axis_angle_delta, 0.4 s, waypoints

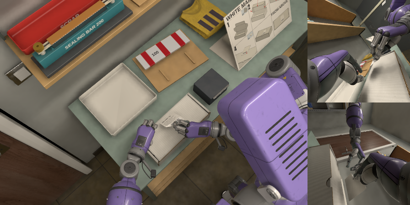R 434 7 141, 87 19 -45, 16 76 64, 0, tips 16 47 122, 24 49 125, 6 49 124, -11 43 56. L 489 86 134, 28 -52 -81, -38 71 -59, 8, tips 15 -35 124, 21 -58 125, 4 -59 125, -13 -59 122. Base. Camera 184 260 1199, 34 -22 -92, -69 -72 -8

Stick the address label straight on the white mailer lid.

right position: -0.1 0.1 -2.4; rotation: -0.14 -0.98 0.10 4.9; thumb: 0.5 2.6 -1.5; index: -0.6 -1.8 -1.0; middle: -0.2 -1.7 -1.1; ring: 0.0 0.0 0.0
left position: 0.1 -4.3 -0.9; gripper: 0.8; thumb: 0.0 0.1 0.0; index: 0.0 0.0 0.0; middle: 0.0 0.0 0.0; ring: 0.0 -0.1 0.0
base: 0.0 0.0 0.0
